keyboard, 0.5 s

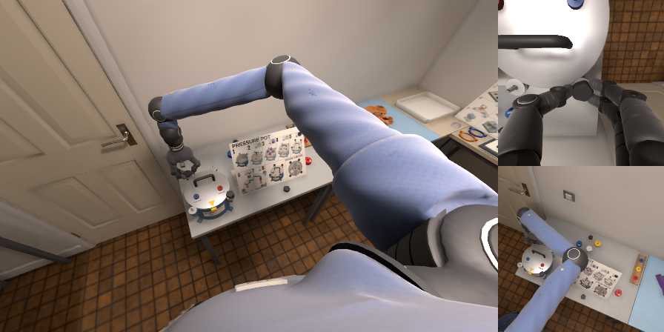R -308 736 562, 0 100 0, -94 0 -33, 23, tips 0 -23 175, 15 22 178, -15 22 177. Base. Head -19 50. Camera 902, 0 77 63, 100 0 0

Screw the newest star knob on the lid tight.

> s1 e48 x15
